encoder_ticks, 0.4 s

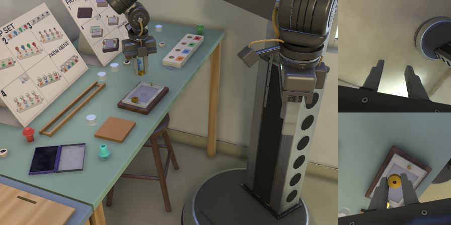R joints 74 50 -120 130 -62 -35 -91, 295 -316 90, 0 0 -100, -97 25 0, 24. L joints -36 122 32 130 -67 14 109, 382 418 351, 0 0 -100, -68 -74 0, 40. Torso joints 834. Base. Camera 866 804 781, -43 -70 -57, -84 54 -3
2888,2618,678,3533,1348,1651,1012,24,1635,3438,2408,3530,1291,2202,3286,40,834,0,0,2048

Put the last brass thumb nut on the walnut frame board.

2854,2594,660,3578,1335,1586,570,0,1635,3439,2408,3530,1292,2202,3286,40,834,0,0,2048
